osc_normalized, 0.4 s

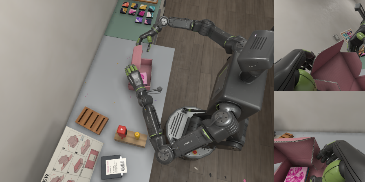R 598 -150 1020, -20 74 -64, 97 26 0, 41, tips 15 19 125, 21 76 125, 4 75 125, -13 75 121, -28 77 109. L 576 57 1053, 54 -57 -62, -48 39 -78, 67, tips 14 -6 124, 21 -88 125, 4 -88 125, -13 -88 122, -27 -89 109. Base. Camera 311 582 2025, 18 -39 -90, -91 -40 -1

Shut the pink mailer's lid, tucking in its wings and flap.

[-0.176, -0.052, -0.166, 0.000, 0.000, 0.000, 0.16, 0.000, 0.000, 0.000, 0.000, 0.000, 0.000, 0.000, 0.000, 0.000, 0.000, 0.000, 0.000, 0.000, 0.000, 0.000, -0.238, -0.078, -0.152, 0.096, -0.374, -0.268, -0.39, 0.009, -0.003, -0.004, 0.000, 0.000, 0.000, 0.000, 0.000, 0.000, 0.000, 0.000, 0.000, 0.000, 0.000, 0.000, 0.000, 0.000, 0.000]
